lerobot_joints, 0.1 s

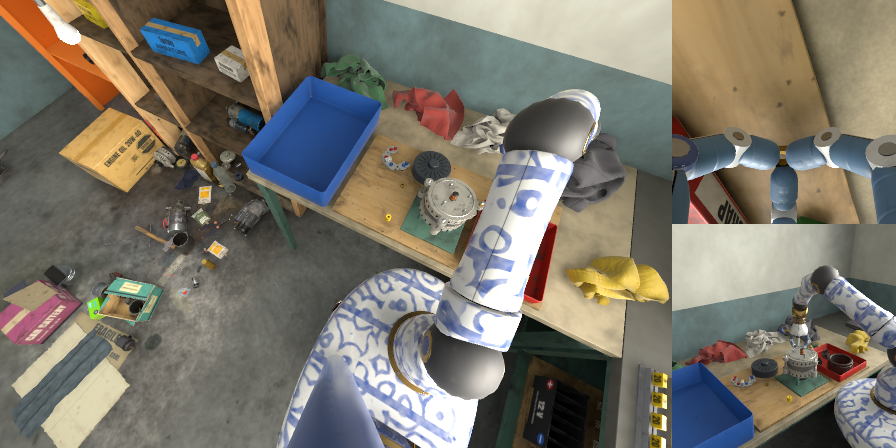R joints -13 56 -37 80 37 56 18, 604 -85 29, 0 0 -100, 64 -77 0, 7, tips 0 -12 132, 9 5 132, -11 6 132. Torso joints 509. Base. Camera -8 179 710, 35 19 -92, 48 -88 0
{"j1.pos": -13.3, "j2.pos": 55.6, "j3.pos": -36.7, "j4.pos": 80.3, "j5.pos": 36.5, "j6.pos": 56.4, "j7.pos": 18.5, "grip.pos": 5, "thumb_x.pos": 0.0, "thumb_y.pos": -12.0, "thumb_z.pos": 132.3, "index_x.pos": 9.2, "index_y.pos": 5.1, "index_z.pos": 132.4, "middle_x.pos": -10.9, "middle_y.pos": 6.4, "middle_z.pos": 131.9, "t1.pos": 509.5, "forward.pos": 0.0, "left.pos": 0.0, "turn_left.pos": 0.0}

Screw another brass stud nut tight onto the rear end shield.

{"j1.pos": -13.6, "j2.pos": 52.7, "j3.pos": -36.5, "j4.pos": 80.7, "j5.pos": 34.2, "j6.pos": 57.9, "j7.pos": 14.7, "grip.pos": 0, "thumb_x.pos": 0.0, "thumb_y.pos": -7.1, "thumb_z.pos": 129.2, "index_x.pos": 3.2, "index_y.pos": 1.1, "index_z.pos": 127.5, "middle_x.pos": -5.0, "middle_y.pos": 2.4, "middle_z.pos": 127.8, "t1.pos": 509.6, "forward.pos": 0.0, "left.pos": 0.1, "turn_left.pos": 0.0}
